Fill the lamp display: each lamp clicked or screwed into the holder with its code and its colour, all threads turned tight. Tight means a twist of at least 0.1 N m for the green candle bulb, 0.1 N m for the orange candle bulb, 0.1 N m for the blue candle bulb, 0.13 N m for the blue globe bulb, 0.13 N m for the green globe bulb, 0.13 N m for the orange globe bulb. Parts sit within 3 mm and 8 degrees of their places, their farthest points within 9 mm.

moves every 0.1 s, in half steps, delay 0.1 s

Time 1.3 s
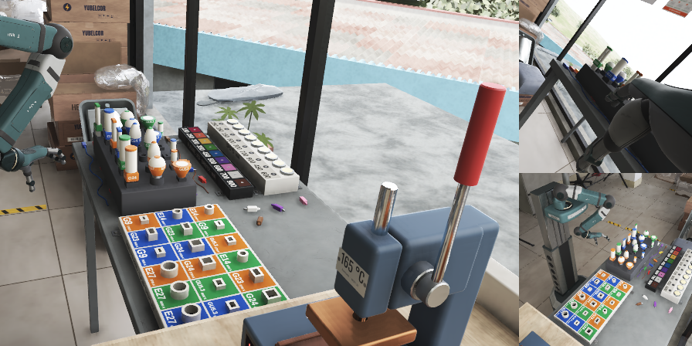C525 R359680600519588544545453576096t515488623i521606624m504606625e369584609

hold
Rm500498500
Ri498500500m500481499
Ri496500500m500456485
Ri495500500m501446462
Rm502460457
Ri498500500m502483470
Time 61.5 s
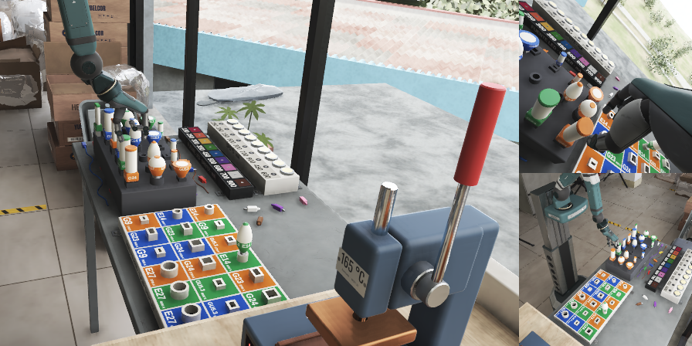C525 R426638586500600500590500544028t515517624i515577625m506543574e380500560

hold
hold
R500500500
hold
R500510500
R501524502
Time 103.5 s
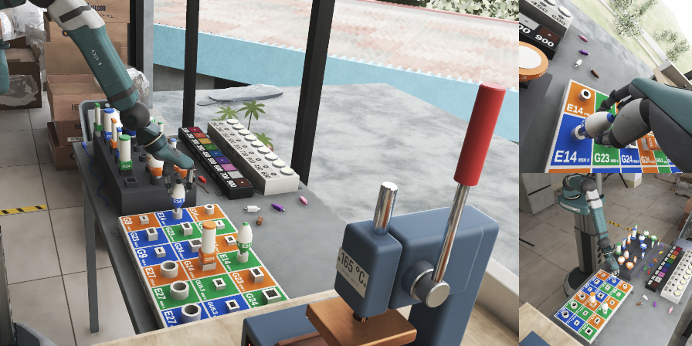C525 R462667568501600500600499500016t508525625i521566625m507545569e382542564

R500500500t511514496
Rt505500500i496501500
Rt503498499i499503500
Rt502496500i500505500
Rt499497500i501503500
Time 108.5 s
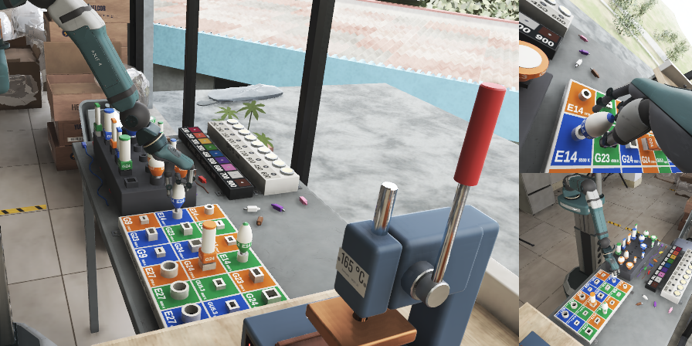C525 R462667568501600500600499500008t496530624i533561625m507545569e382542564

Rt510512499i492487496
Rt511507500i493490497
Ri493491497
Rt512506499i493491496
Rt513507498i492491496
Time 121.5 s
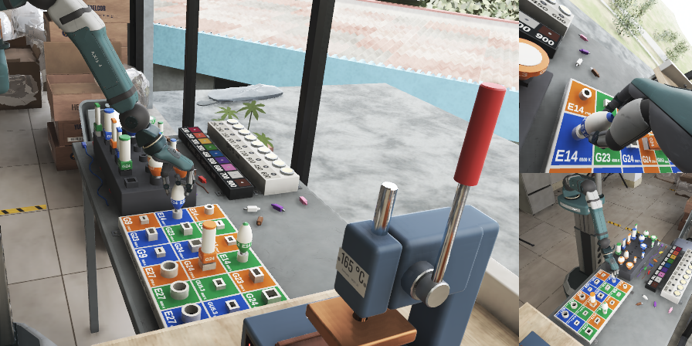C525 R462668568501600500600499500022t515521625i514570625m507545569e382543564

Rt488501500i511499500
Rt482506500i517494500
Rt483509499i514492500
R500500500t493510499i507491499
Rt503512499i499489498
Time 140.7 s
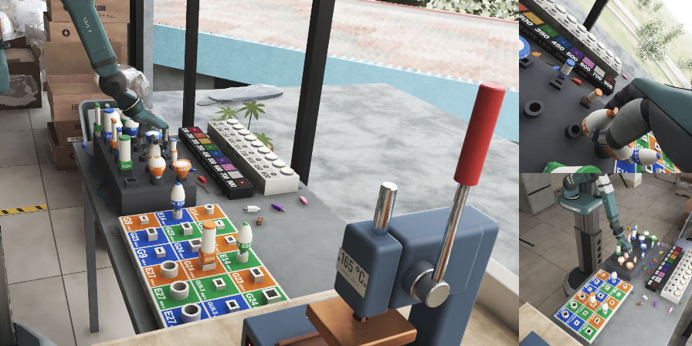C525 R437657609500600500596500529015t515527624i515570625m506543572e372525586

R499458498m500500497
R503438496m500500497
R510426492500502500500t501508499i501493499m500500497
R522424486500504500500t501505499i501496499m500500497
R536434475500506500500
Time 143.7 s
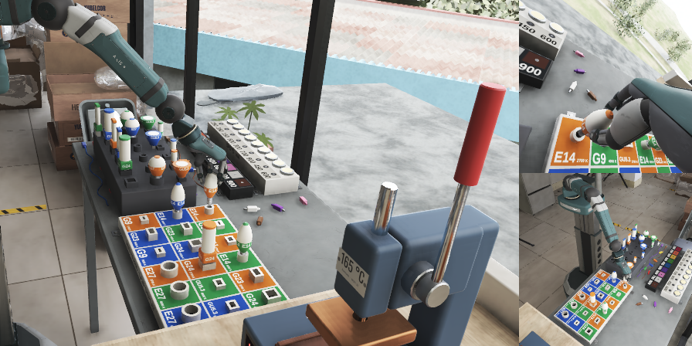C525 R483663577501600505600499498017t515526624i516570625m506544565e385555568

hold
hold
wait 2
R499500503
R499502503
R498504501
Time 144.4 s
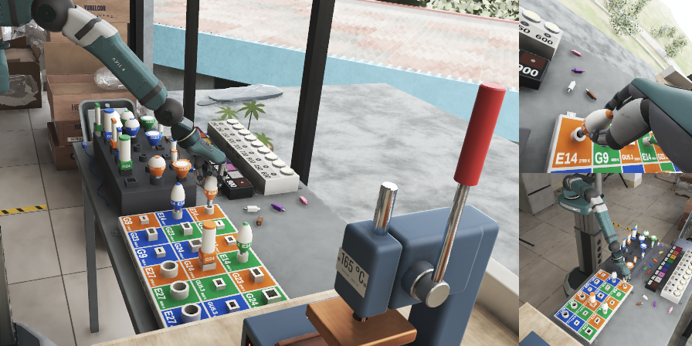C525 R483664578502600506600498496017t515526624i516570625m506544565e385556568

R500508500
R500510500
R500510500
R500508500500500500500
R500508500
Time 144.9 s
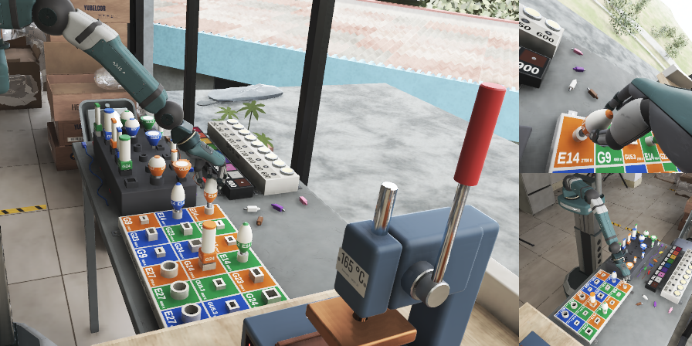C525 R483666577502600506600499496017t515525624i516570625m506544565e385558568

R500510500t502508498
R500500500t502509498i500494499
Rt502510498i500493499m500501499
Rm500501498
hold
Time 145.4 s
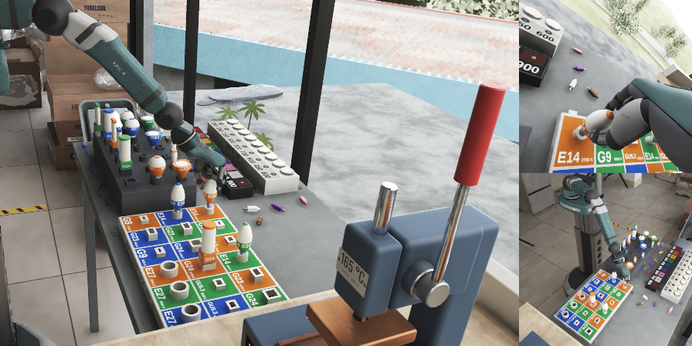C525 R483666577502600506600499496017t515525624i515569625m506545564e385558568

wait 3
Rt501504499i501497499
Rt500499500i500501500
Rt500498500i500502500
Rt500496500i500504500
Rt500492500i500508500m500499503
Rt500492500i500506500m500499507
Rt500495500m500498507
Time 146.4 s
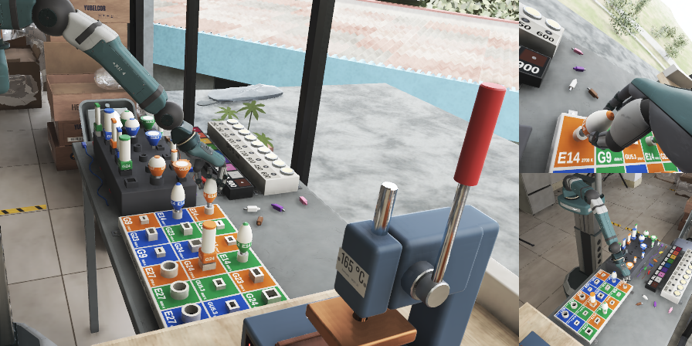C525 R483666578502600506600499496027t515519624i515576625m506544565e385558568

Rm500500506
R499500503496494500500m500500504
R499498507489484501500
R499498507489484504500m500500502
Rm500500502
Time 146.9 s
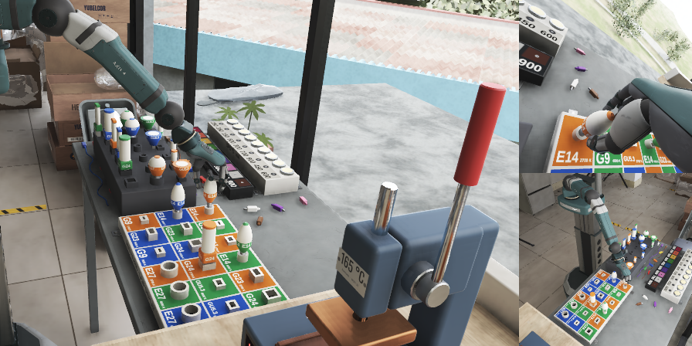C525 R483666578501600502600499503030t515515624i515578625m506543572e385559569

R499502503498498501500m500500503
hold
Rt500501500i500499500
Rt500505500i500495500m500501501
hold
Rt500505500i500495500
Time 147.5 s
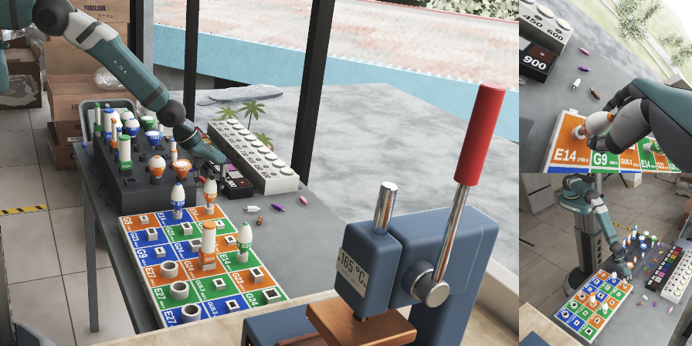C525 R483666578500600501600500505026t515518624i515575625m506543573e385558569

Rt500504500i500496500
Rt500504500i500496500
Rt500504500i500496500
Rt500504500i500496500
Rt500499500i501500500
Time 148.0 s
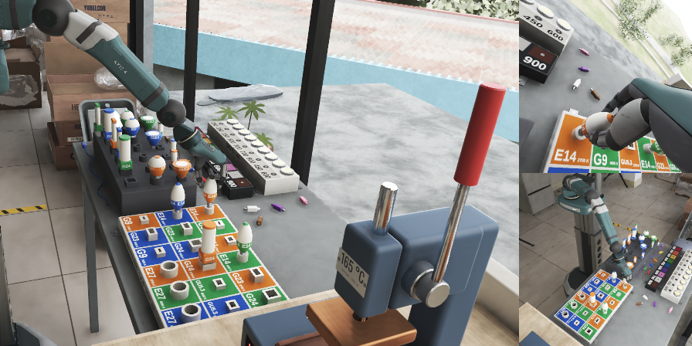C525 R483665578500600501600500505019t515523624i515569625m507543573e385558569

Rt501504499i501496499m500500501
Rt501509498i501492498m500500498
Rt501512497i501489497m500500497
Rt501511498i501490498m500500497
Ri501490498m500500497
Rt502511498m500500497
Rm500500497
Rm500500497
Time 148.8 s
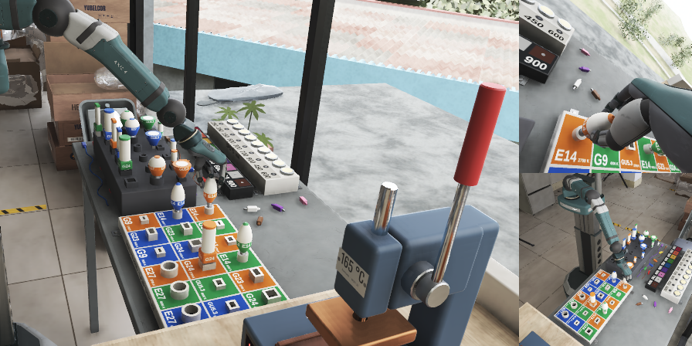C525 R483666578500600500600500505016t514525624i515568625m507544568e385559569

hold
Rm500500497
hold
hold
R500504500500500500500
hold
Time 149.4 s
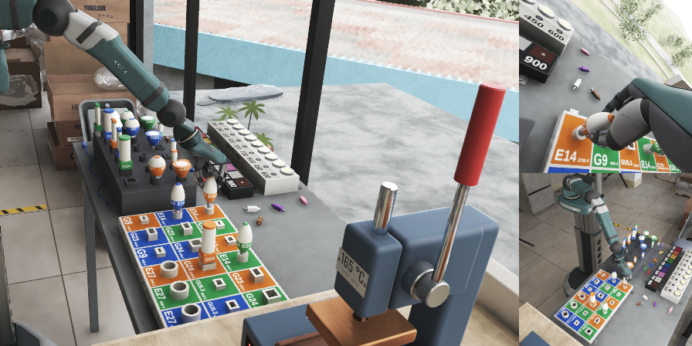C525 R483666578500600500600500506016t514525624i515568625m507544563e385559569

Rm500501499
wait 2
Rt501511498m500500501
Rt500499500i500501500m500499502
Rt500495500i501505500m500499503
Rt494496500i505504500m500500503
Rt488501500i512500500
Rt484506500i516494500m500500502
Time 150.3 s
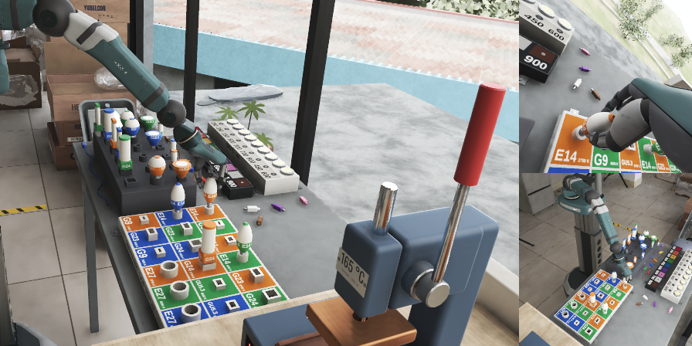C525 R483666578500600500600500505022t511521624i519572625m507544566e385559569

Rt485509500i513492500
Rt494510500i505491500m500500502
Rt504512499i497489498
Rt510513499i493487497
Rt512508500i493490497m500500501
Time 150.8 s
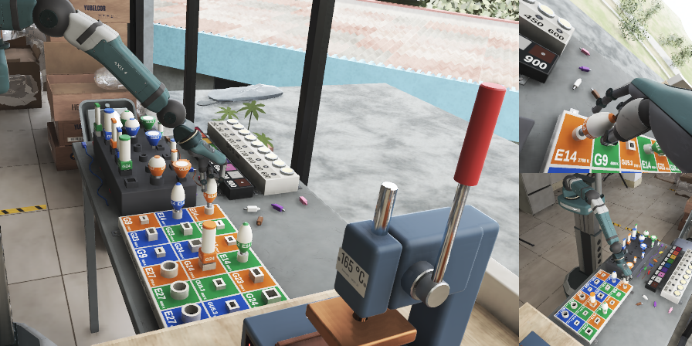C525 R483666578500600500600500505004t498534624i532561625m507544568e385559569

hold
Rt511506500i493491497m500500501
Rt512507499i493491496m500500501
Rt513507498i492491496
Rt514509497i492491496
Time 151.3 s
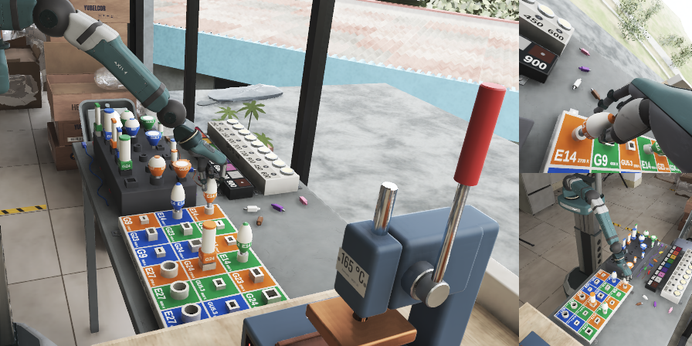C525 R483666578500600500600500505010t501529625i527564626m507544569e385559569

Rt514510497i493490496
Rt512512497i494488496
R498500501t511513496i496487496
Rt504500500i496500500
Rt502497500i498503500
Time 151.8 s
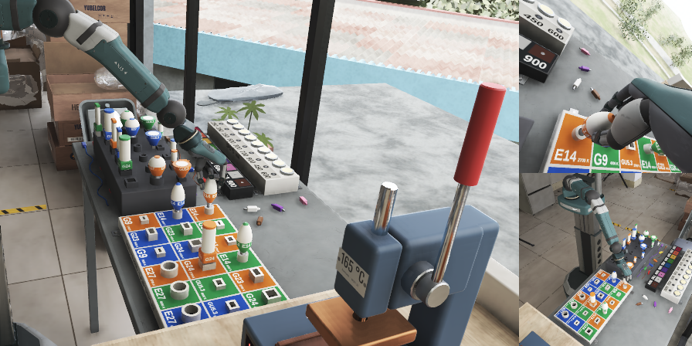C525 R483666578500600500600500505016t513525624i516568625m507544569e385559569

Rt501496500i499504500m500500501
Rt499497499i503503499
Rt491500500i509500500
Rt485504500i515495500
Rt484508500i516492500
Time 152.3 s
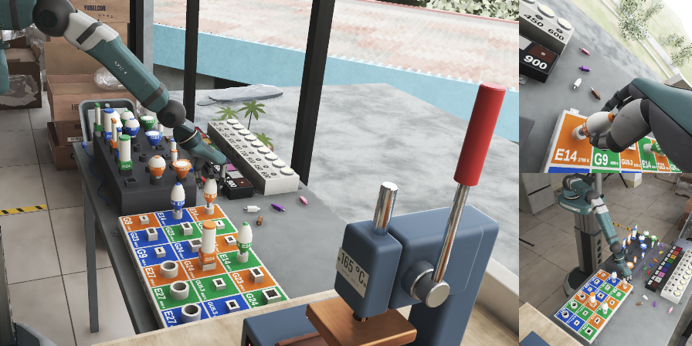C525 R483666578500600500600500505022t508521624i521571625m507544569e385559569

Rt490509500i509491500
Rt500511500i500490499
Rt508513499i493488497
Rt511513499i492487496
Rt511507500i493490497
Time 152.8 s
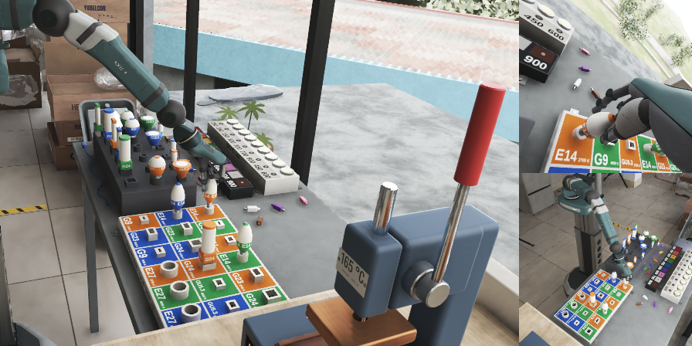C525 R483666578500600500600500505005t498532624i531561625m507544569e385559569

Rt512507500i494491497
Rt512507499i493491496
Rt513508498i492491496
Rt514509498i492491496
Rt514510497i492490496
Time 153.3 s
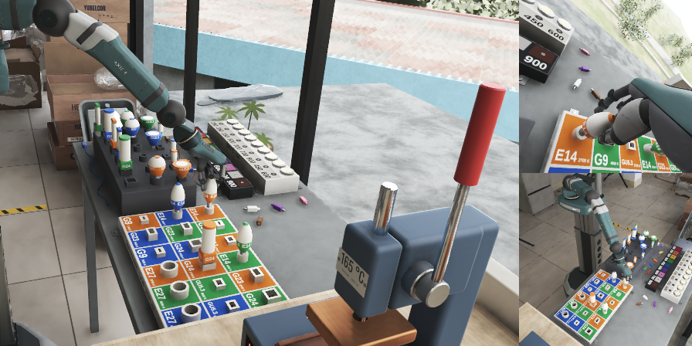C525 R483666578500600500600500505012t502528625i526565626m507544569e385559569

Rt513512497i493489496
Rt512513496i495488496
Ri497487496
Rt503498499i498501499
Rt501495500i500504500
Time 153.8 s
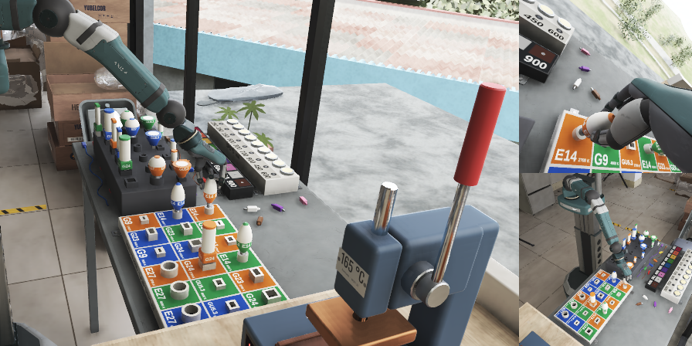C525 R483666578500600500600500505017t514525625i515568625m507544569e385559569

R498500501t499496500i502504500
Rt493498500i506501500
R500502500t486503500i512497500
Rt483507500i516493500
Rt487509500i512491500
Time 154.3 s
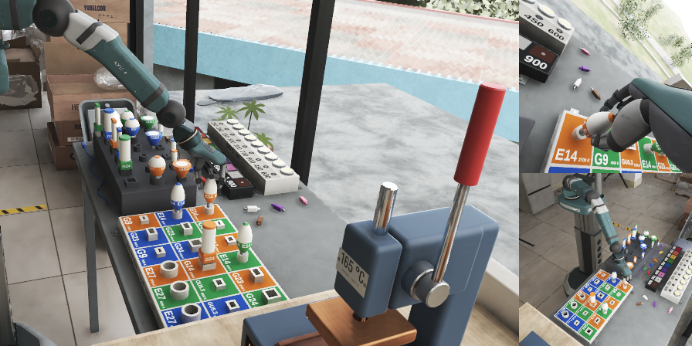C525 R483666578500600500600500505020t504522625i525570625m507544569e385559569

Rt496510499i504491499
Rt506512499i496489498
Rt511513499i493487497
Rt511508500i493490497
Rt511507500
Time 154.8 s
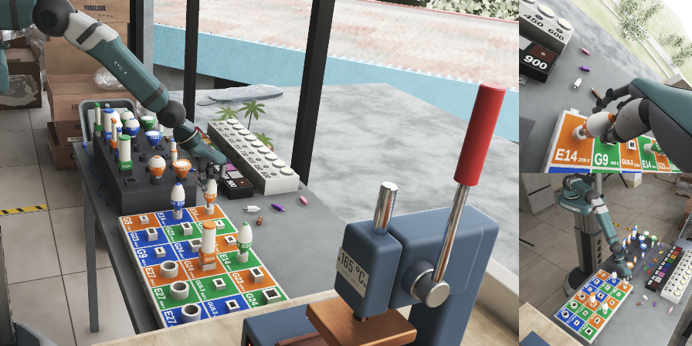C525 R483666578500600500600500505005t498532624i532560625m507544569e385559569

Rt512507499i493491496
Rt513507498i492491496
Rt514508498i492491496
Rt514509498i492490496
Rt513511497i492489496
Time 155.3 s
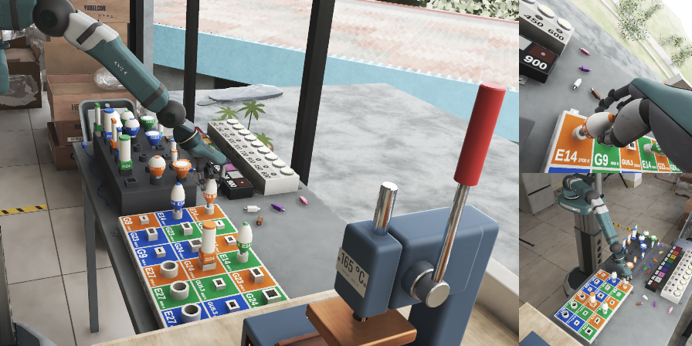C525 R483666578500600500600500505013t504527624i525565625m507544569e385559569

Rt512512496i493488496
Rt511513496
Rt504499500i497500500
Rt501497500i499503500
Rt500496500i500504500
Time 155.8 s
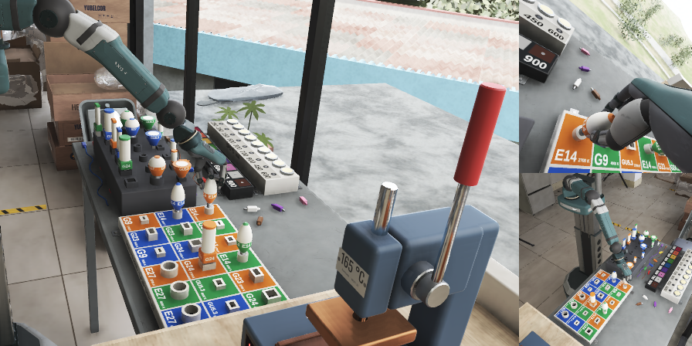C525 R483666578500600500600500505018t514523624i515569625m507544569e385559569

Rt496497500i504502500
Rt490500500i511499500
Rt484506500i516495500
Rt485509500i515492500
Rt492510499i507491499
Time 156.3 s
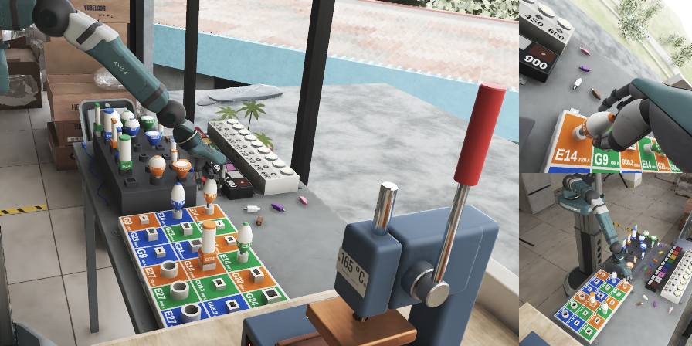C525 R483666578500600500600500505018t501524625i529569625m507544569e385559569

Rt502511499i498489498
Rt509513499i493487497
Rt510512499i492488497
Rt511507500i493491497
Rt512507500
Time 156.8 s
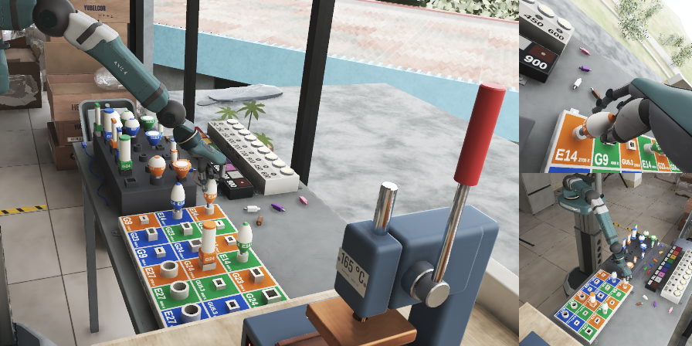C525 R483666578500600500600500505005t498533624i531561625m507544569e385559569

Rt513507499i493491496
Rt513508498i492491496
Rt514508498i491491496
Rt514510497i492490496
Rt514511497i494488496
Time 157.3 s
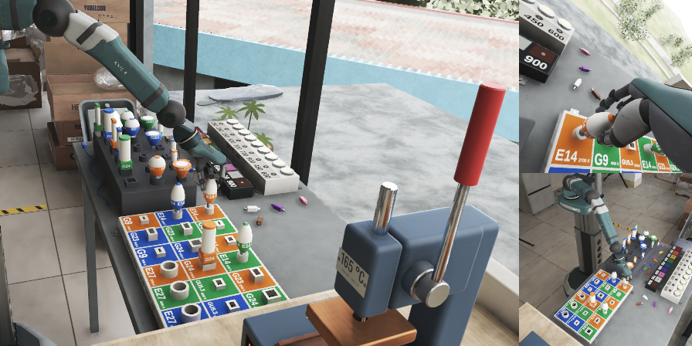C525 R483666578500600500600500505014t505527624i523566625m507544569e385559569

Ri495487496
Rt509514496
Rt502498500i498502500
Rt500495500i500505500
Rt498496500i502504500
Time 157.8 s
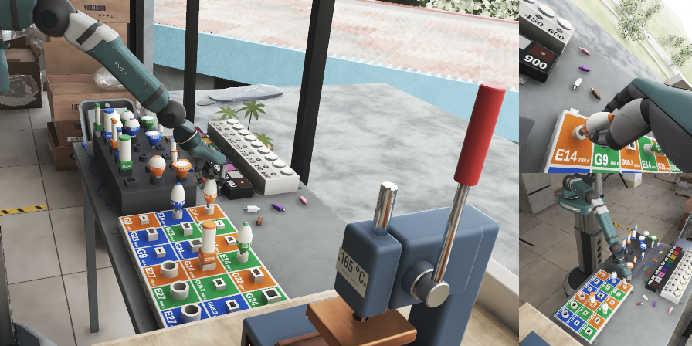C525 R483666578500600500600500505019t514523625i515569625m507544569e385559569

R500502500t492499500i508501500
Rt485504500i514496500
Rt484508500i516492500
Rt489509499i510491499
Rt498510499i502491499
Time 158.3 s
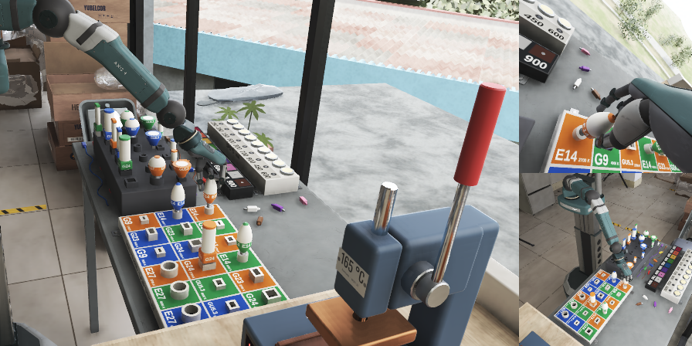C525 R483666578500600500600500505015t497525625i531566625m507544569e385559569

Rt507512499i495489498
Rt511513499i493487497
Rt512508500i494490497
Ri493491497
Rt512507499
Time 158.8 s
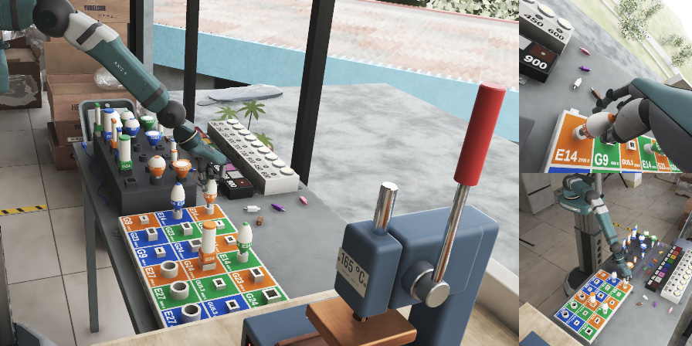C525 R483666578500600500600500505006t498532624i531561625m507544569e385559569

Rt513507498i492491496
Rt514508498i492491496
Rt515510498i492491496
Rt514511497i493489496
Rt513513496i494488496
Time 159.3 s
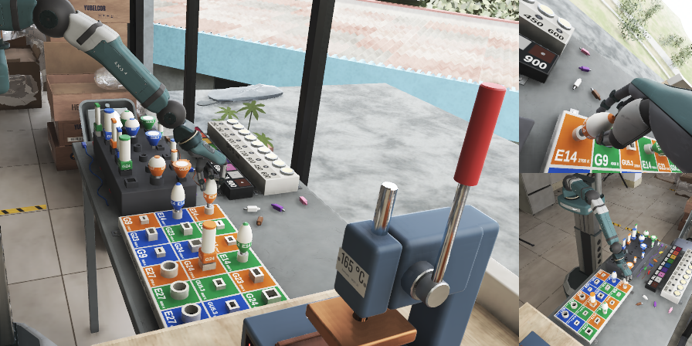C525 R483666578500600500600500505015t507526625i522566625m507544569e385559569

hold
Rt503499500i497501500
Rt501496500i499504500
Rt500496500i500504500
Rt495498500i505502500
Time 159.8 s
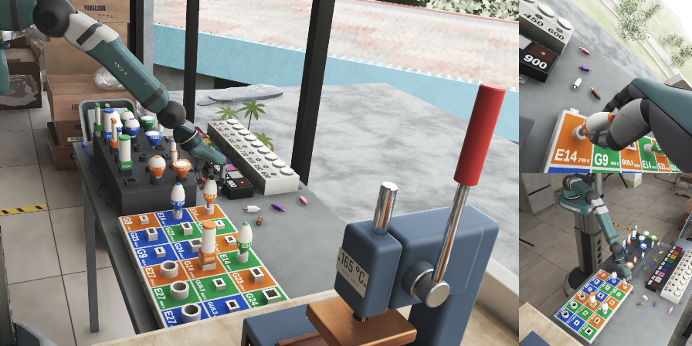C525 R483667578500600500600500505021t514522624i515570625m507544570e385559569

Rt488502500i512498500
Rt484507500i516494500
Rt486509500i514492500
Rt494510499i505491499
Rt504511499i497489498
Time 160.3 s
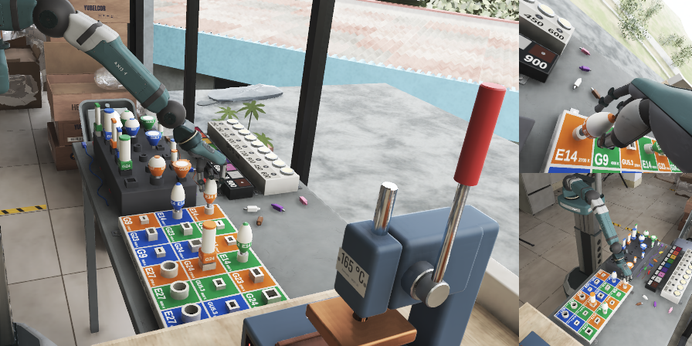C525 R483667578500600500600500505013t496527624i533565625m507544570e385559569

Rt510513499i493487497
Rt511508500i493490497
Rt511507500
Rt512507500i493491497
Rt513507499i493492496
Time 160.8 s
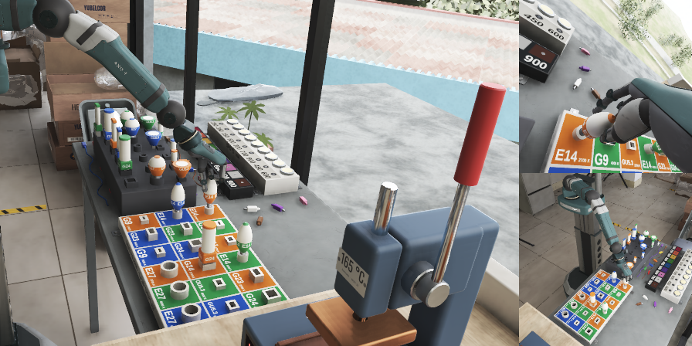C525 R483666578500600500600500505006t499531624i530561625m507544570e385559569

Rt514508498i492492496
Rt514509498i492491496
Rt514510497i492490496
Rt513512497i493488496
Rt512513496
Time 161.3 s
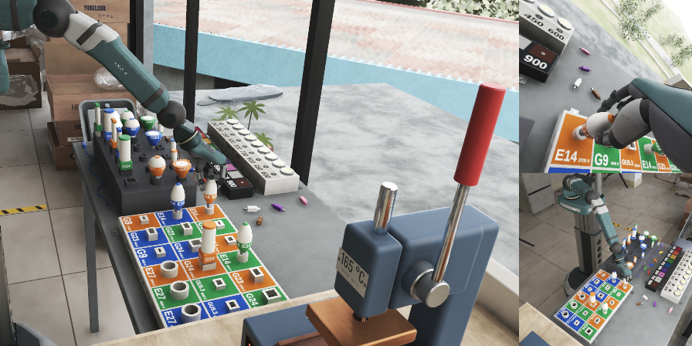C525 R483667578500600500600500505015t508525624i520567625m507544570e385559569

Rt505500500i497500500
Rt502497500i499503500
Rt501496500i500504500
Rt498497500i503503500
R500502500t491500500i509500500
